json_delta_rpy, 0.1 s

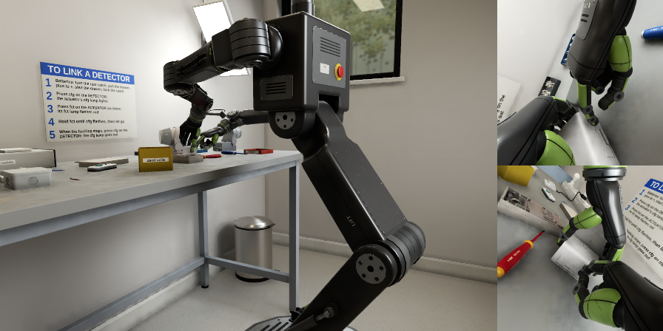R 616 -167 860, 10 27 -96, 35 89 29, 0, tips 33 78 95, 29 107 122, 6 40 64, -10 37 59, -22 38 55. L 618 -74 888, 11 22 -97, -90 43 -1, 75, tips 15 -2 124, 21 -92 126, 4 -92 126, -12 -92 122, -29 -95 107. Base. Camera -521 903 988, 63 -76 -12, -77 -64 -1

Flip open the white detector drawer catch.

{"right": {"position": {"x": 3.5, "y": -0.9, "z": 1.5}}, "left": {"grip": 0.62}}
